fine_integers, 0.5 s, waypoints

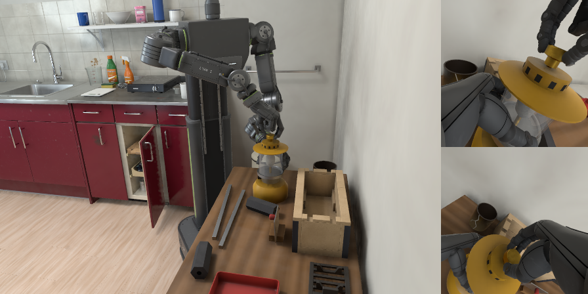R 588 -8 224, -1 -2 -100, 66 75 -2, 20, tips 12 26 104, 21 57 105, 5 60 105, -8 33 51, -18 33 47. L 585 1 120, 68 -57 -46, -65 -76 -1, 75, tips 14 4 104, 18 -85 106, 4 -82 106, -9 -79 102, -23 -79 90. Base. Camera 1562 -507 624, -88 30 -37, 34 94 -5
58815,-766,22412,-11062,-29399,276,2015,1162,2599,10355,2062,5729,10538,475,6019,10511,-819,3343,5135,-1750,3316,4699,58550,83,11964,22689,-8453,13799,7461,1352,371,10446,1770,-8464,10564,445,-8236,10583,-925,-7913,10205,-2255,-7870,9030,0,0,0

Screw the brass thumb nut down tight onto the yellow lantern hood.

58741,-553,22330,-25341,-18599,69,515,1481,3714,10020,1859,4828,10232,477,5173,10212,-818,3343,4933,-1750,3368,4387,58548,185,11697,22731,-8423,13754,5940,998,-1332,10547,1718,-8054,10667,368,-7614,10533,-978,-7647,10230,-2361,-8063,8903,-4,19,-5
